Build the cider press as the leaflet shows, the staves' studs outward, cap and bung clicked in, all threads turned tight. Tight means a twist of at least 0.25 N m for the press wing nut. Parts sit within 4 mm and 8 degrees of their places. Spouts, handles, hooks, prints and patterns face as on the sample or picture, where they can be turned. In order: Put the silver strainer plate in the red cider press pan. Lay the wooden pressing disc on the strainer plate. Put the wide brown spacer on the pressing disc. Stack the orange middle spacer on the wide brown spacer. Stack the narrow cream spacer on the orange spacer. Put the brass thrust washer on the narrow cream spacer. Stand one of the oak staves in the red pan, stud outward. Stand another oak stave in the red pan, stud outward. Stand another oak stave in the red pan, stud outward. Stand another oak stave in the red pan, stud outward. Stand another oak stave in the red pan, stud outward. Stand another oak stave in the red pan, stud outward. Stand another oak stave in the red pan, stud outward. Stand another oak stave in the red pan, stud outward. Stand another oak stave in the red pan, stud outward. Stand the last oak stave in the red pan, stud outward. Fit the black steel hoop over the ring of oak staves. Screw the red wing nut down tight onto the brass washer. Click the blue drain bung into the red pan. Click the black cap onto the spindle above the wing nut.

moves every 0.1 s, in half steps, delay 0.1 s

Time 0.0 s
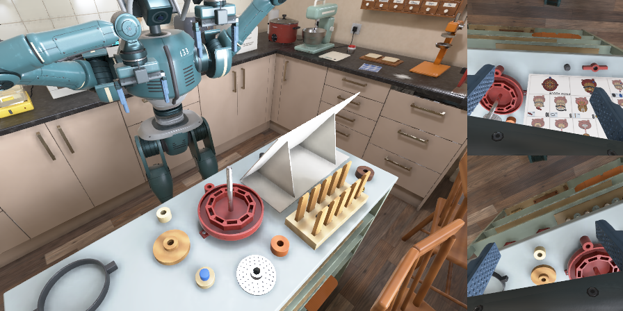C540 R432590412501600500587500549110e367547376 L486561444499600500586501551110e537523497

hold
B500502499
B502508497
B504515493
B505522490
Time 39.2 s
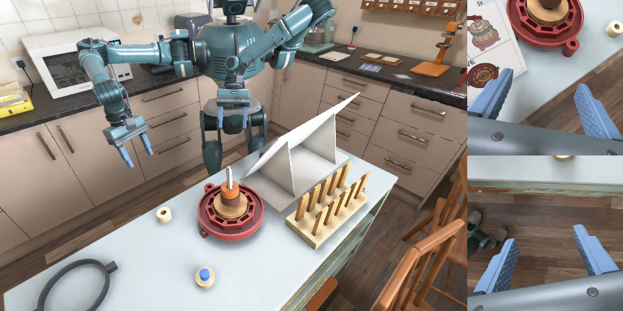C540 R423626391518598487443499418064e376565463 L496616420494573432400500508071e561534460

hold
hold
hold
R509508488500500500508
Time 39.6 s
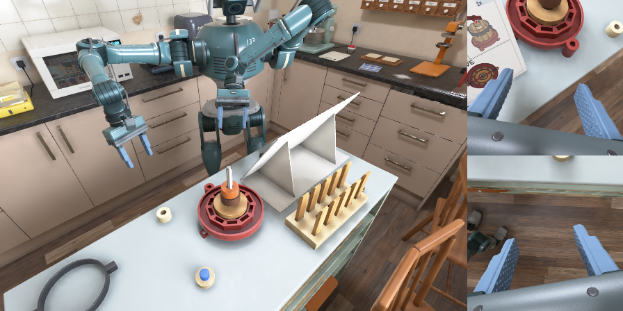C540 R423626391518598487443499418064e376565463 L496616420494573432400500508071e561534460

R517518475498498498500
R530532455498496496500
R539542440498496496500
R550552426496494496500
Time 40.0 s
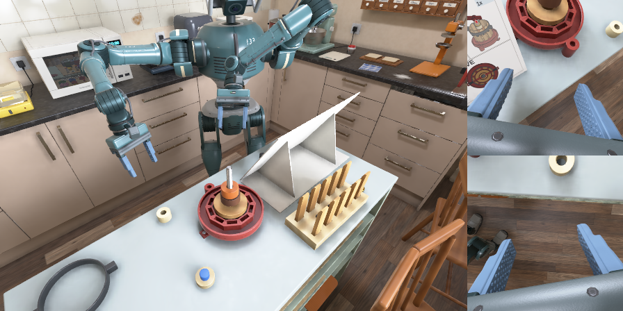C540 R429632382520597487445500416072e382565454 L496616420494573432400500508071e561534460

R554556421494494494500
R552552426496494494500
R545546436496496496500
R532532452496496496500
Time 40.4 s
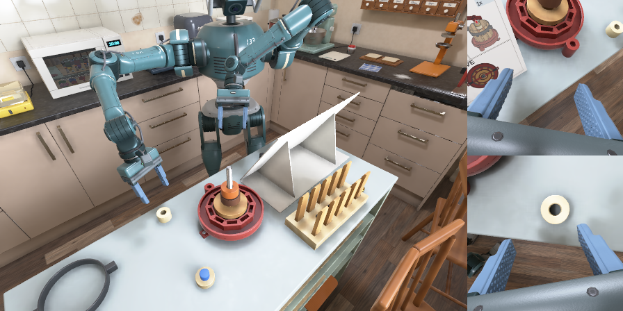C540 R439643367524596485449500414072e396571441 L496616420494573432400500508071e561534460

R522520469
R509510484
hold
hold
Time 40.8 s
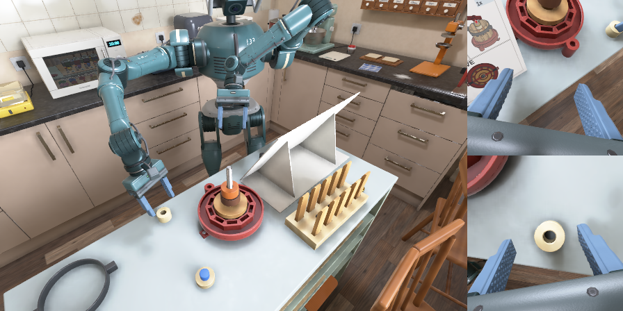C540 R442646362526595485450500413072e401574438 L496616420494573432400500508071e561534460

hold
R498518500500500500482
R498536500
R500546500
R500542498e508514494
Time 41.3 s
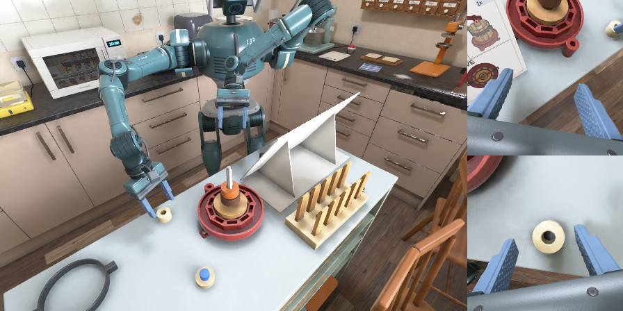C540 R442651362526595485450500413057e401577437 L496616420494573432400500508071e561534460

R500536500
R500528500
R498518500
hold
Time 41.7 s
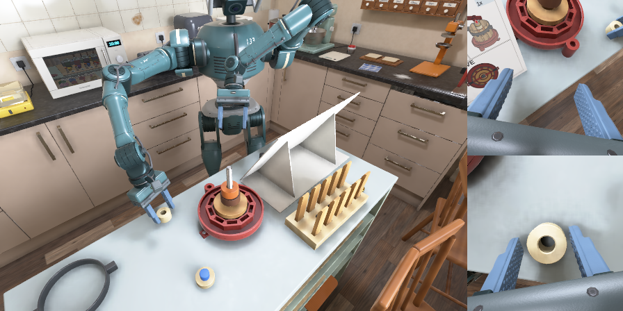C540 R442659362526595485450500413054e403579436 L496616420494573432400500508071e561534460

hold
hold
R500500500500500500460
R500500500500500500460
R500500500500500500460
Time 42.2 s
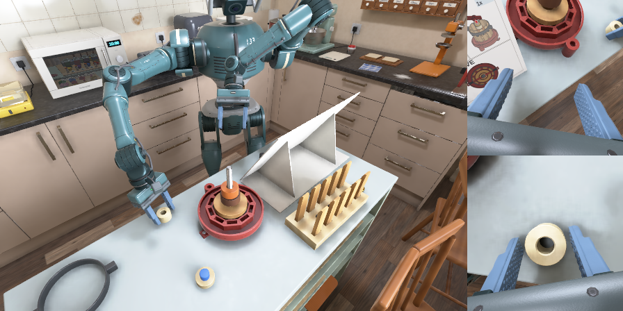C540 R442659362526595485450500413048e403579436 L496616420494573432400500508071e561534460

R500500500500500500460
R500500500500500500490
R500500500500500500490
R502490500500500500490 L504492498500502500494
R504472500 L512476497
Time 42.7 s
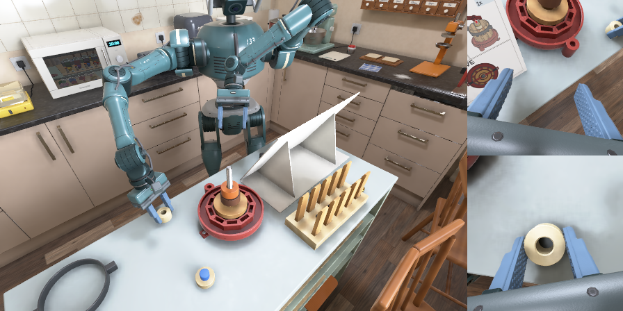C540 R442659362526595485450500413041e403579436 L496616420494573432400500508071e562534460

R514446501 L524450493502506500500
R530422499500502500500 L537426490504510500500
R546406500500504500500 L553408485504512500500e585466558
R554394503 L567404481504514498500
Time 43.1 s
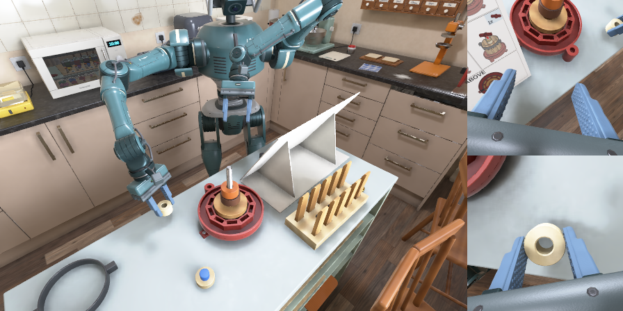C540 R446646362526595484449500414041e403571437 L502604418490574434401500514065e576528468

R556390503500504500500 L581412476506516498500
R560388501e530442496 L595430473506516498500
R568394501500504500500 L608452467504516498500
R578402502 L616474466504516498500
